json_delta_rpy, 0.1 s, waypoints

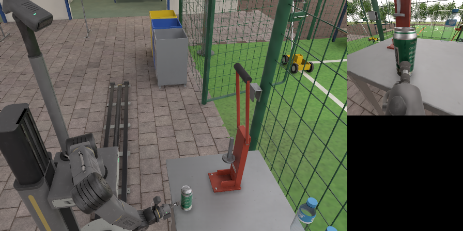R 456 -162 64, 93 36 0, 34 -91 24, 0. Camera 339 -850 1059, 11 80 -59, 99 -14 -1

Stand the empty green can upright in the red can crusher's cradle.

{"arm": {"position": {"x": 12.4, "y": 4.7, "z": 0.0}, "rotation": {"roll": 0.0, "pitch": 0.1, "yaw": -0.1}}}
